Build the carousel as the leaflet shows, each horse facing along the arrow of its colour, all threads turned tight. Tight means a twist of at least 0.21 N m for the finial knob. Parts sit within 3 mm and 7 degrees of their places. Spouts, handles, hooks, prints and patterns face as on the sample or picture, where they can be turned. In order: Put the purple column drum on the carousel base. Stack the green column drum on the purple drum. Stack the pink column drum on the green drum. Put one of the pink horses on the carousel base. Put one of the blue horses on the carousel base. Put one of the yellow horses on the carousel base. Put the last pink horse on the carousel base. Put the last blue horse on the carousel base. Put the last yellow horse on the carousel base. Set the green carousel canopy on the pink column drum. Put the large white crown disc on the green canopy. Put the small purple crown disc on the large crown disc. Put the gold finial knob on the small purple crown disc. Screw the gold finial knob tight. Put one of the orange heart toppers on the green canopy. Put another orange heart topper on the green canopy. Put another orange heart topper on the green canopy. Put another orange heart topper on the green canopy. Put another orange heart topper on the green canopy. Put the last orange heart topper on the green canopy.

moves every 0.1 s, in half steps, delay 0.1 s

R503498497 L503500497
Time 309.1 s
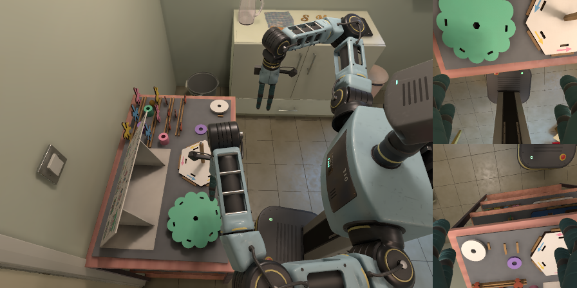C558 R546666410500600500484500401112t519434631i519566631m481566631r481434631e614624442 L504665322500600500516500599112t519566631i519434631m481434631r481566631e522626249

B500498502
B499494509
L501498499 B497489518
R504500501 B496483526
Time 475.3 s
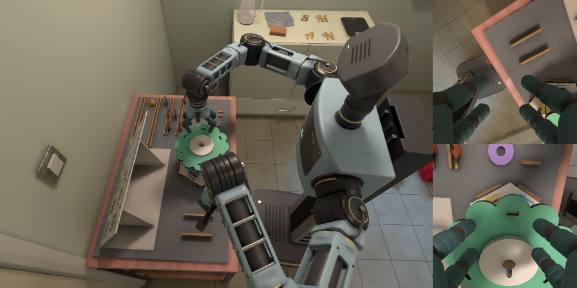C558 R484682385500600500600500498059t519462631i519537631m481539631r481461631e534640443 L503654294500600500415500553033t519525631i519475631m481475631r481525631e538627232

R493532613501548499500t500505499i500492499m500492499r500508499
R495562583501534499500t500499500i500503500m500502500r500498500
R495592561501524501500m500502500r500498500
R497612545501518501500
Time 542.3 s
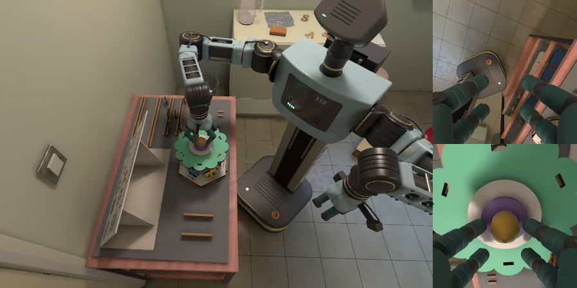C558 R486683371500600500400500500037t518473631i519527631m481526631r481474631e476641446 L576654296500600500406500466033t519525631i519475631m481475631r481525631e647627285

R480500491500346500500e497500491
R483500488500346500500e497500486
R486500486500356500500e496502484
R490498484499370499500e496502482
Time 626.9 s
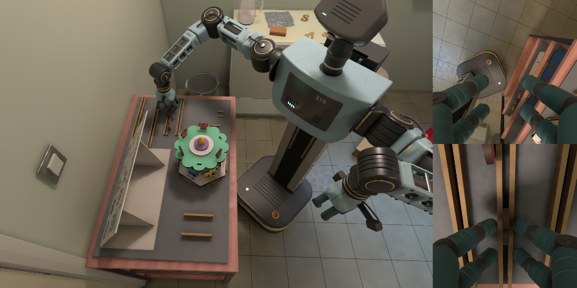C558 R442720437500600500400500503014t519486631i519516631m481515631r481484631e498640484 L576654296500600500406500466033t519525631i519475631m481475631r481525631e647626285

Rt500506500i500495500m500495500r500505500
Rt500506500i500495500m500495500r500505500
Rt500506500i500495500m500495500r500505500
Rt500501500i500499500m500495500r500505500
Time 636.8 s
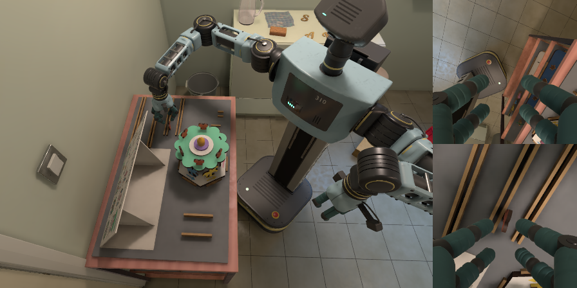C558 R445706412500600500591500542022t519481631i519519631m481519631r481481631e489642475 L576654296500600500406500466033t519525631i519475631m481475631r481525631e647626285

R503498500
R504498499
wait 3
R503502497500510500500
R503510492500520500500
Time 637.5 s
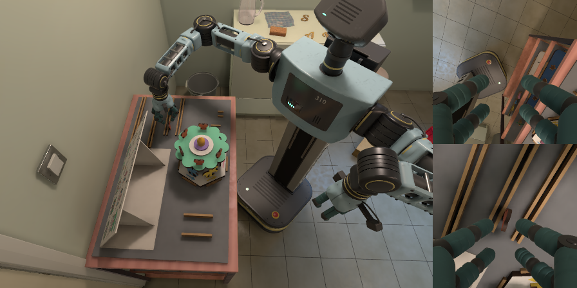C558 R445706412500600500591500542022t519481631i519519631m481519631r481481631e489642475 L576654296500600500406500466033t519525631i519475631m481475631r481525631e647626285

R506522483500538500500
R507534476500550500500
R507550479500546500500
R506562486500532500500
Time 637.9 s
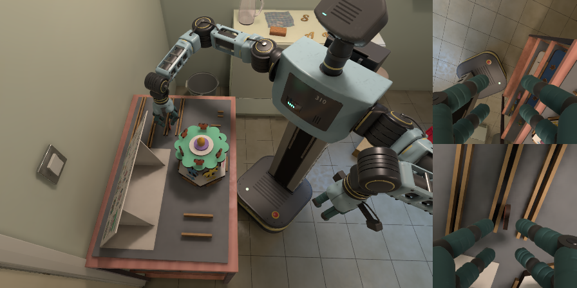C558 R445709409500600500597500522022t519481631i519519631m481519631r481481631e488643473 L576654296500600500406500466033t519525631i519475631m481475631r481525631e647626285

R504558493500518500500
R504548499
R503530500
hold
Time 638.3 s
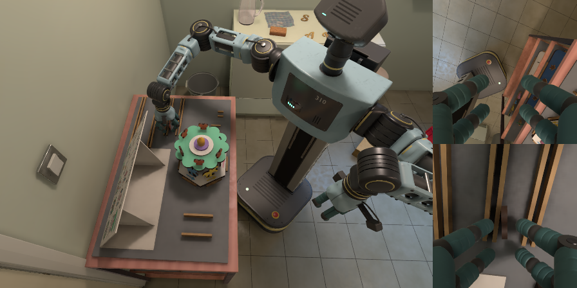C558 R446719408500600500599500511022t519481631i519519631m481519631r481481631e486645471 L576654296500600500406500466033t519525631i519475631m481475631r481525631e647626285

hold
hold
hold
Rt500504500i500496500m500496500r500505500
R501500501
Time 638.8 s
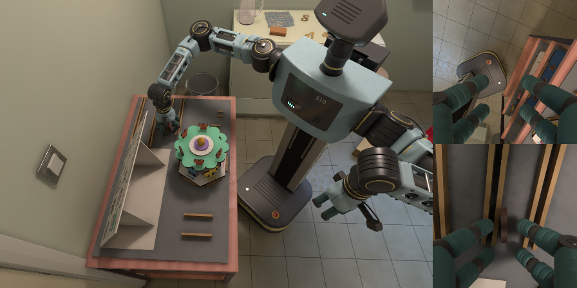C558 R446720408500600500599500511022t519481631i519519631m481519631r481481631e486646470 L576654296500600500406500466033t519525631i519475631m481475631r481525631e647626285

Rt500504500i500496500
Rt500504500i500496500m500496500r500505500
Rt500504500i500496500m500496500r500505500
Rt500504500i500496500r500505500
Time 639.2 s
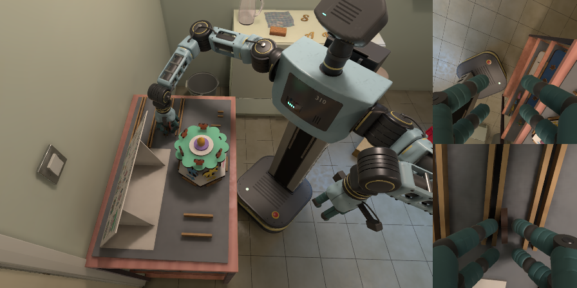C558 R446720408500600500599500511012t519486631i519514631m481515631r481487631e486646470 L576654296500600500406500466033t519525631i519475631m481475631r481525631e647626285

Rt500504500i500496500m500496500r500505500
Rt500504500i500496500m500496500r500505500
Rt500504500i500496500r500505500
Rt500501500i500501500m500496500r500504500
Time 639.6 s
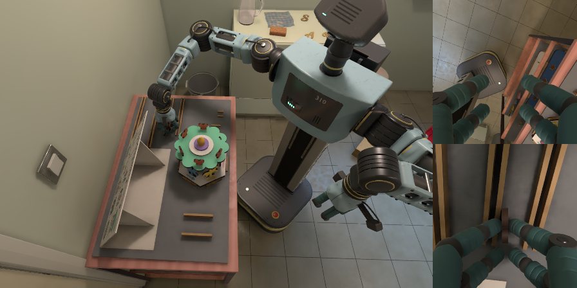C558 R446720408500600500599500511004t519490631i519511631m481510631r481492631e486646470 L576654296500600500406500466033t519525631i519475631m481475631r481525631e647626285

Rt500499500i500501500m500496500
R503496500
R503482500m500495500
R506460500t500510496i500485494m500487494r500515493
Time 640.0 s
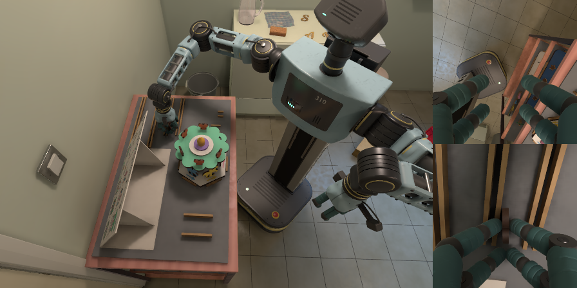C558 R446720408500600500599500511006t519490631i519512631m481508631r481494632e486646470 L576654296500600500406500466033t519525631i519475631m481475631r481525631e647626285

R516430493500498500500t500519490i500472484m500474484r500528482
R531406483503496500500t500525485i500464475m500466474r500536472
R553386471506492500500
R571376461507490501500e492480491
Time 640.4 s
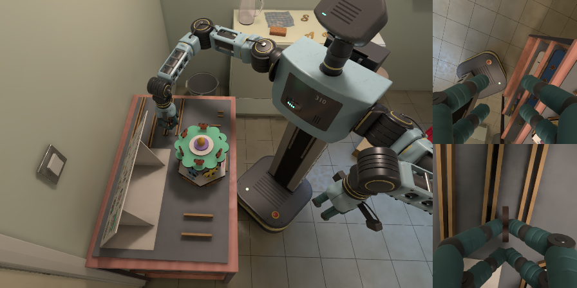C558 R448709406500600501599500513000t519493630i519509630m481506631r481496631e487644472 L576654296500600500406500466033t519525631i519475631m481475631r481525631e647626285

R584370454508488500500e486478480
R591370450510486502500e479476467 Le499496501
R593376449510484502500
R595386446513484502500
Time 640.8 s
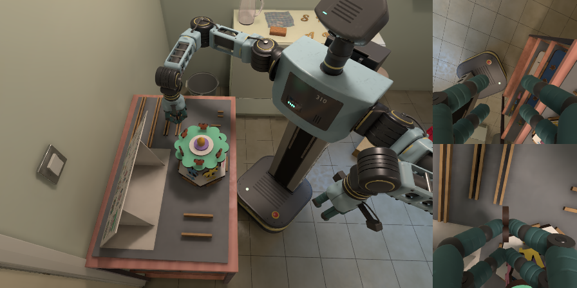C558 R461688399498600505598501519000t519493630i519508630m481505630r481496631e486641470 L576654296500600500406500466033t519525631i519475631m481475631r481525631e647626285

R603406442513482502500
R612426438514480503500
R624446432514478503500e466468399
R630462429514476503500e473450389
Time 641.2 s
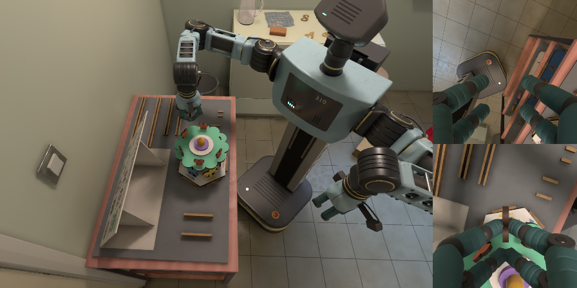C558 R477673389495599511596501529000t519493630i519508630m481505630r481496631e480637459 L576654296500600500406500466033t519525631i519475631m481475631r481525631e647626285

R625488431514478503500e484434387
R617514436513480502500e493440392
R602544445510484502500e497462400
R587564454507488501500
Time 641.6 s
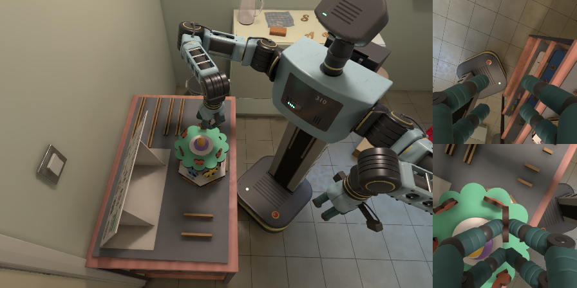C558 R497672378491598518591500541000t519493630i519508630m481505630r481496631e477629442 L576654296500600500406500466033t519525631i519475631m481475631r481525631e647626285

R563568470
R537562483
R518542493
hold
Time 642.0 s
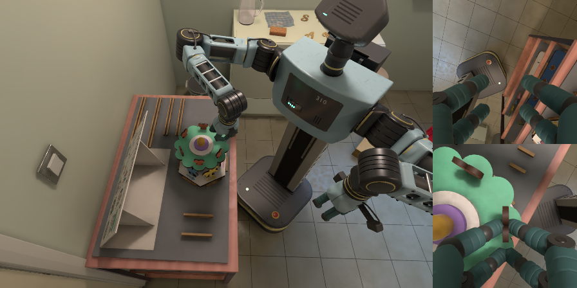C558 R506682373490597521590500544000t519493630i519508630m481505630r481496631e476628430 L576654295500600500406500466033t519525631i519475631m481475631r481525631e647626285

R504508501
hold
hold
hold
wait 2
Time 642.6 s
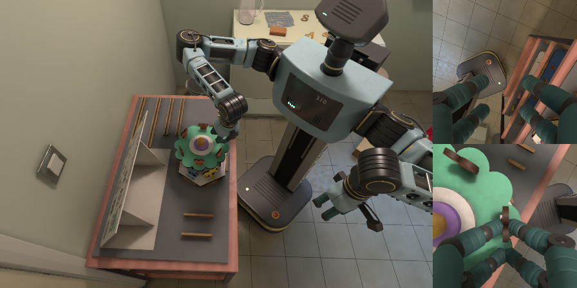C558 R506684373490597520590500544000t519493630i519508630m481505630r481496631e476629429 L576654296500600500406500466033t519525631i519475631m481475631r481525631e647626285

R499500504
hold
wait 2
R501500501
R501502499501498504500
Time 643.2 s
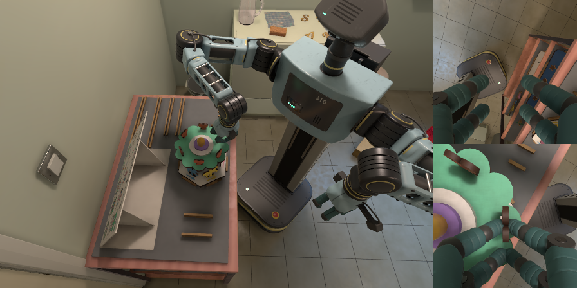C558 R506684373490597520590500544000t519493630i519508630m481505630r481496631e476629430 L576654296500600500406500466033t519525631i519475631m481475631r481525631e647626285

R503506494501498507500
R501508496
R503508497501498504500
R501508496t500522488i500465475
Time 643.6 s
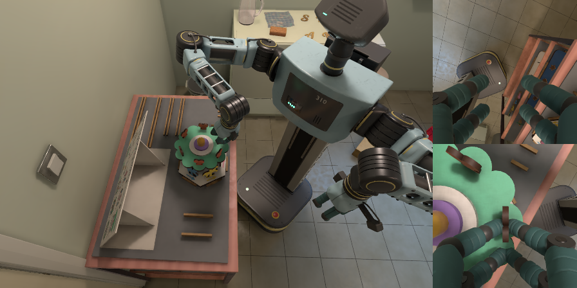C558 R506685372487597521589502545000t519493630i519508630m481505630r481496631e476629428 L576654296500600500406500466033t519525631i519475631m481475631r481525631e647626285

R500508492
R499506490
R499506487
R499506493490500496500
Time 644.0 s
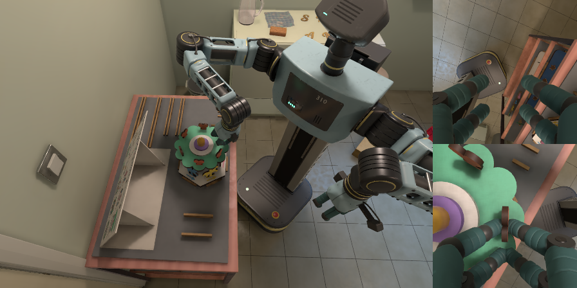C558 R506685371486597522589502546000t519493630i519508630m481505630r481496631e477629426 L577654296500600500406500466033t519525631i519475631m481475631r481525631e647626285

R499502501478500488500
R497500511468500484500
R496498518466500483500
R496502516472500486500
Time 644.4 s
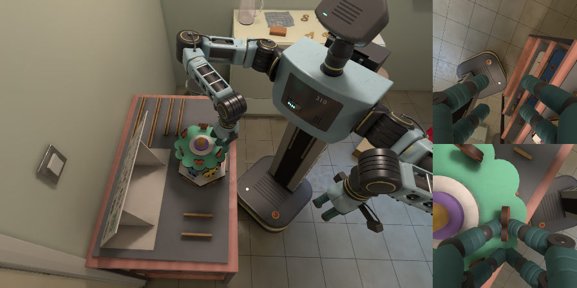C558 R506685370492599511589502545000t519493630i519508630m481505630r481496631e476630431 L576654296500600500406500466033t519525631i519475631m481475631r481525631e647626285

R498508510t499523486i500466475
R500508503
hold
R501506501
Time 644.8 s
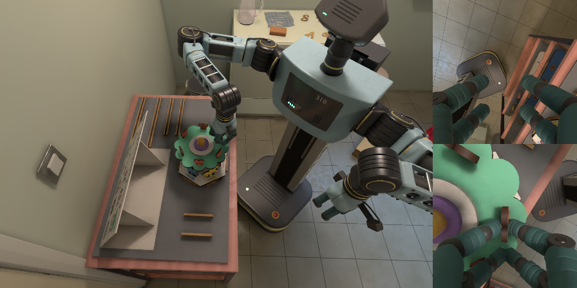C558 R506686371497600501589502545000t519493630i519508630m481505630r481496631e476632440 L576654296500600500406500466033t519525631i519475631m481475631r481525631e647626285

hold
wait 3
R501508501
hold
hold
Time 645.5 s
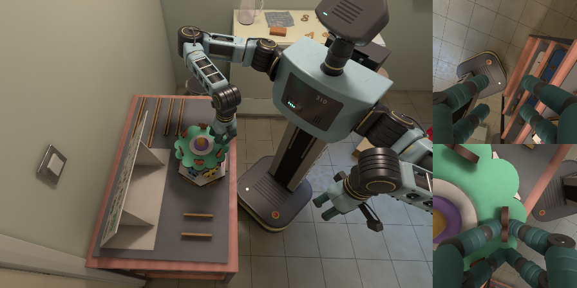C558 R506686371497600501589502545000t519493630i519508630m481505630r481496631e476633440 L576654296500600500406500466033t519525631i519475631m481475631r481525631e647626285

hold
R501510501
R501512501
hold
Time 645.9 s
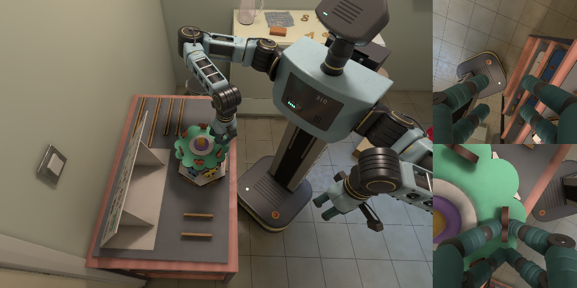C558 R506686371496600501589503545000t519493630i519508630m481505630r481496631e476633440 L577654296500600500406500466033t519525631i519475631m481475631r481525631e647626285

hold
R499512501
R499516501
R499518501
R501520501
hold
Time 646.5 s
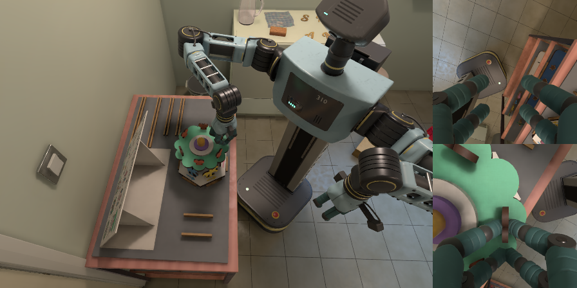C558 R506686371496600502589503545000t519493630i519508630m481505630r481496631e476633440 L577654296500600500406500466033t519525631i519475631m481475631r481525631e647626285

Ri500467477
R499516501
hold
hold
R499510501t500513493i500480489m500480488r500521487
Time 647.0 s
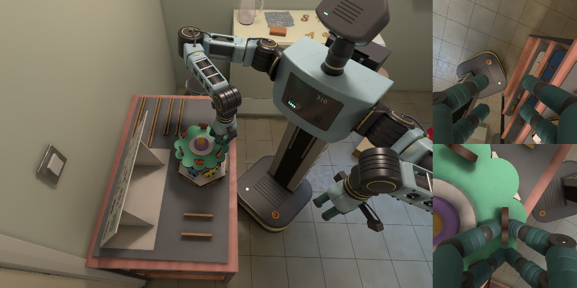C558 R506687371496600502589503545000t518493629i519508629m481505630r481496631e476633440 L577654296500600500406500466033t519525631i519475631m481475631r481525631e647626285

R499506501t500501499i500498499m500498499r500502499
Rt500498500i500502500m500502500r500498500
R500504503t500496501i500503500m500504500r500496500
R503498503t500490501i500509500m500510500r500487500
Rt500489501i500511501m500510500
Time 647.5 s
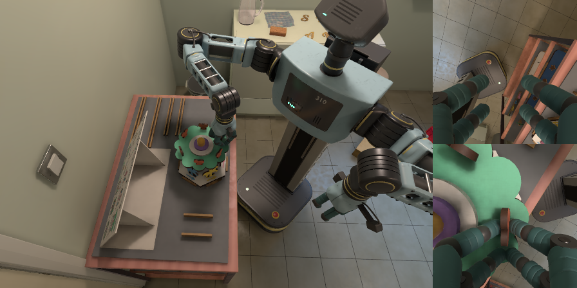C558 R505688371497600502589502545005t518491630i519511630m481508631r481493631e476633440 L576654295500600500406500466033t519525631i519475631m481475631r481525631e647626285

R503496503t500493501i500508501
Ri500502501m500505500
hold
Rr500499500
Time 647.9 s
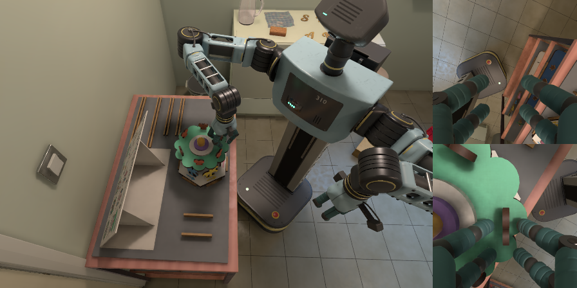C558 R506687371497600501589502545023t518481631i519520631m481518631r481482631e476633440 L576654296500600500406500466033t519525631i519475631m481475631r481525631e647626285

hold
hold
hold
hold
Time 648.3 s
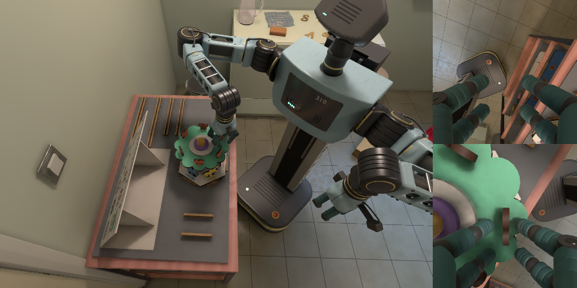C558 R506687371497600501589502545021t518481631i519519631m481519631r481481631e476633441 L576654296500600500406500466033t519525631i519475631m481475631r481525631e647626285

hold
R501490501t500496500i500503500m500503500r500496500
R501476501t500484500i500515500m500515500r500485500
R501448501t500484500i500516500m500516500r500484500
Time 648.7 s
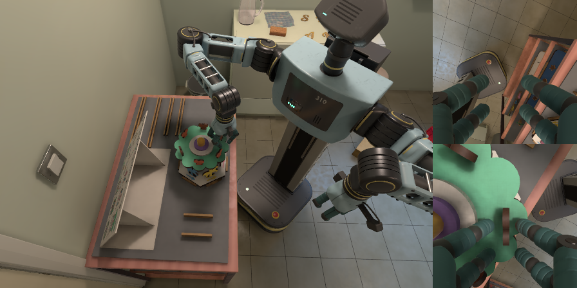C558 R506687371497600501589502545022t518481631i519519631m481519631r481481631e476633441 L576654296500600500406500466033t519525631i519475631m481475631r481525631e647626285

R501424501
R499404504
R493396510t500498500i500503500e508460506
R474398528
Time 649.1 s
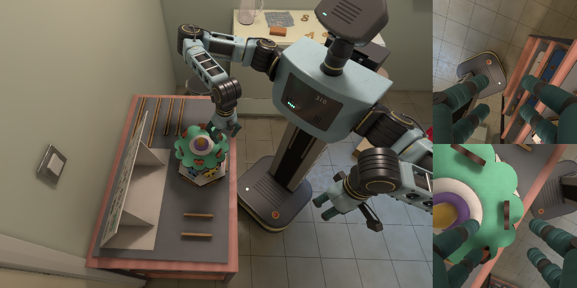C558 R506677371497600501589502545052t518465631i519534631m481534631r481466631e476630440 L576654296500600500406500466033t519525631i519475631m481475631r481525631e647626285

R454406548
R431424570500500497500i500501500
R414442584
R404456594500500497500
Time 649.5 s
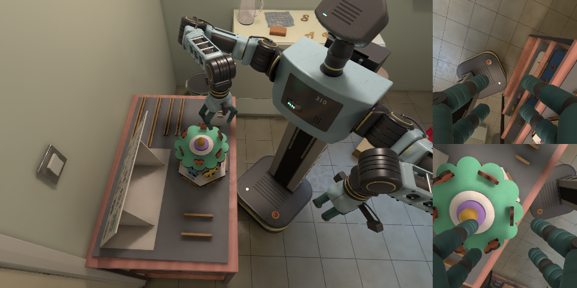C558 R499661377497600501589502545054t518465631i519535631m481535631r481465631e478626447 L576654295500600500406500466033t519525631i519475631m481475631r481525631e647626285

R400464595
R406466592501500499500
R413470585501500499500
R430476568e522506546
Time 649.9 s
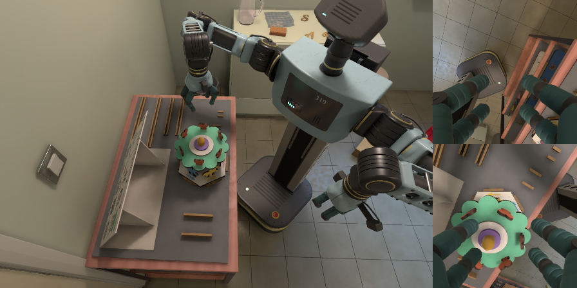C558 R484654391499600500589501545055t518465631i519535631m481535631r481465631e482630462 L576654296500600500406500466033t519525631i519475631m481475631r481525631e647626285

R448484553e519496534
R470490532
hold
R496498507
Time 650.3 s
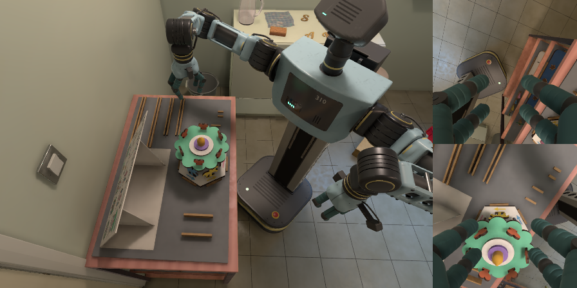C558 R474651401500600500589500545055t518465631i519535631m481535631r481465631e486631468 L576654296500600500406500466033t519525631i519475631m481475631r481525631e647626285

hold
hold
hold
hold
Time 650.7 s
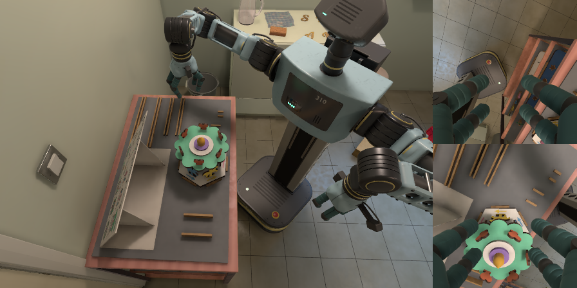C558 R473651402500600500589500545055t518465631i519535631m481535631r481465631e486630469 L576654296500600500406500466033t519525631i519475631m481475631r481525631e647626285

hold
hold
hold
hold
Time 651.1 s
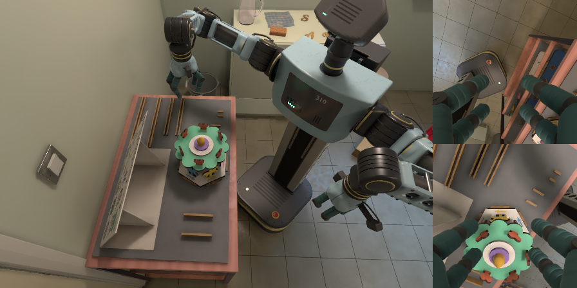C558 R473651402500600500589500545055t518465631i519535631m481535631r481465631e486630469 L576654296500600500406500466033t519525631i519475631m481475631r481525631e647626285

hold
hold
hold
hold
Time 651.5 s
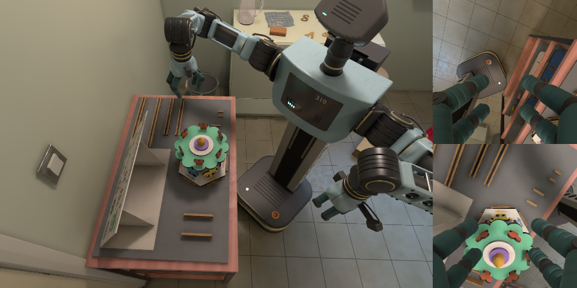C558 R473651402500600501589500545055t518465631i519535631m481535631r481465631e486630469 L576654296500600500406500466033t519525631i519475631m481475631r481525631e647626285

done
